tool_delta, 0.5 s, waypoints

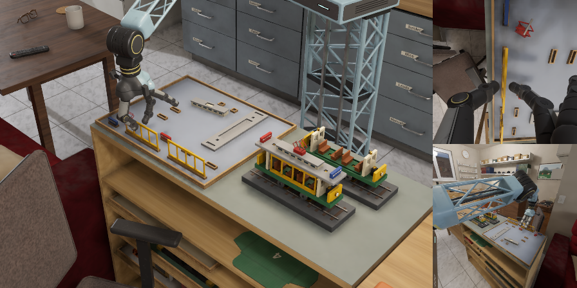R -259 1010 1584, 5 100 5, 70 -7 72, 18, tips 0 -23 175, 30 124 157, 0 18 178, -30 125 157. Camera 1957, -1 57 82, 100 2 0

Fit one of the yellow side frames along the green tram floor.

R500499512500500502484t500508500i500500500m500491500r500500500
